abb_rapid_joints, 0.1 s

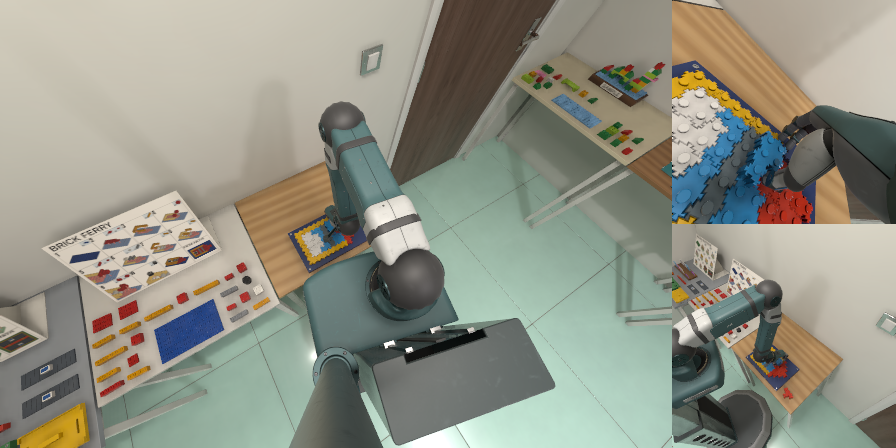R joints -5 75 123 -57 -5, 432 48 44, 3 -5 -100, 99 16 2, 50, tips 15 14 125, 23 81 126, 3 78 126. Torso joints 825. Base. Camera -2 157 994, 40 -11 -91, -27 -96 0
MoveAbsJ [-5.4,75.4,123.5,-57.0,-4.8], vmax, fine, tool0;
g_MoveTo 50.5;
Set_thumb [14.8,13.7,124.6];
Set_index [22.7,80.7,125.8];
Set_middle [3.4,77.8,126.4];
Set_torso [824.9];
Set_base [0.0,0.0,0.0];

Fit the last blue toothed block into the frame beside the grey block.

MoveAbsJ [-5.4,75.8,123.3,-57.4,-4.9], vmax, fine, tool0;
g_MoveTo 66.2;
Set_thumb [15.8,2.7,124.6];
Set_index [21.7,84.7,125.8];
Set_middle [4.4,83.8,125.4];
Set_base [-0.1,0.0,0.0];
